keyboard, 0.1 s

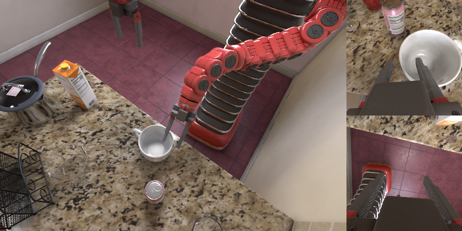R -133 407 556, 0 100 0, -86 0 50, 80. L 33 599 243, -31 73 -61, -91 -4 42, 46. Camera 1623, 5 86 51, 100 -6 0

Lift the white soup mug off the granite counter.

L> a3 f9 s7 x16
